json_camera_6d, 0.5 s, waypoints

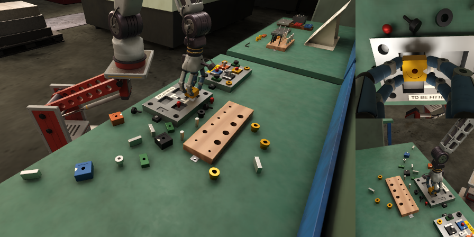R 59 -122 869, -2 79 62, -61 48 -63, 37, tips 18 -26 145, 18 27 145, -18 27 146, -18 -26 146. Base. Camera 503, 2 -79 -61
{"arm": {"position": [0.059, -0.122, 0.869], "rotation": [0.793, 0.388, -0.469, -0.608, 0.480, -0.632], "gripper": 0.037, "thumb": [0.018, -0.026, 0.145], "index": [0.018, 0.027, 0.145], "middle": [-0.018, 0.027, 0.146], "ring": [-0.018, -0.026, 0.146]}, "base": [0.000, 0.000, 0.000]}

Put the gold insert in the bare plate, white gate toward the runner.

{"arm": {"position": [0.060, -0.117, 0.872], "rotation": [0.797, 0.384, -0.466, -0.603, 0.476, -0.640], "gripper": 0.022, "thumb": [0.018, 0.002, 0.134], "index": [0.018, -0.014, 0.125], "middle": [-0.018, -0.014, 0.125], "ring": [-0.018, 0.014, 0.126]}, "base": [0.000, 0.000, 0.000]}
